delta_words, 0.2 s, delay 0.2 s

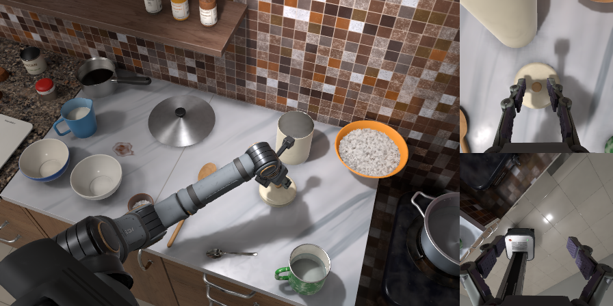R 420 1009 165, 0 100 0, 41 0 -91, 106. L 109 1114 711, 26 91 32, 77 0 -63, 40. Camera 1179, -2 81 59, 100 3 0

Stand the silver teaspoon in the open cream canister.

R up 52 tipaway 0 L left 1 up 51
